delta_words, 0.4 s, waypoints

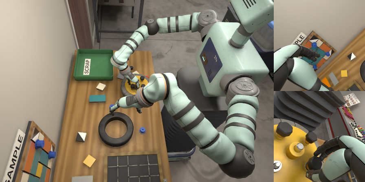R 54 889 642, 0 100 2, 83 1 -55, 31, tips 13 17 104, 21 62 106, 5 61 105. L 14 588 305, 0 100 0, 100 0 7, 81, tips 13 10 103, 20 -89 104, 5 -89 105. Base. Camera 1898, 7 83 56, 100 -9 0

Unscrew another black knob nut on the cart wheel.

R away 2 cw 51 close 1t500500500i500500500m500500500 L near 1 tipaway 0 B500500500
